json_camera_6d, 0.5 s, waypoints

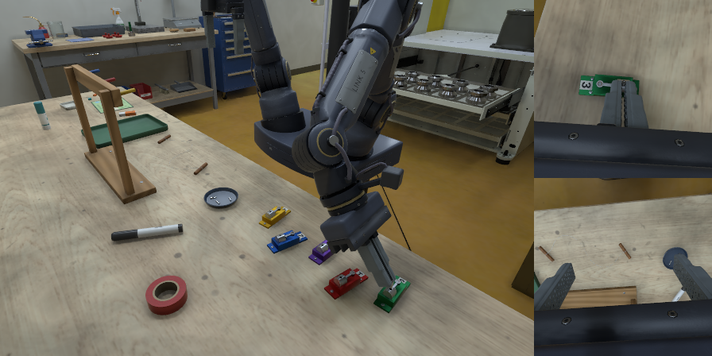R -103 -320 795, 1 86 51, 64 38 -66, 110. L 182 152 510, 46 89 2, -69 37 -62, 3. Camera 434, -1 -86 -50
{"right": {"position": [-0.103, -0.320, 0.795], "rotation": [0.765, -0.331, 0.552, 0.644, 0.384, -0.662], "gripper": 0.110}, "left": {"position": [0.182, 0.152, 0.510], "rotation": [0.560, -0.271, -0.783, -0.689, 0.371, -0.622], "gripper": 0.003}}

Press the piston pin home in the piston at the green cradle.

{"right": {"position": [-0.103, -0.320, 0.795], "rotation": [0.765, -0.331, 0.553, 0.644, 0.383, -0.662], "gripper": 0.110}, "left": {"position": [0.182, 0.155, 0.511], "rotation": [0.560, -0.272, -0.782, -0.689, 0.371, -0.623], "gripper": 0.004}}
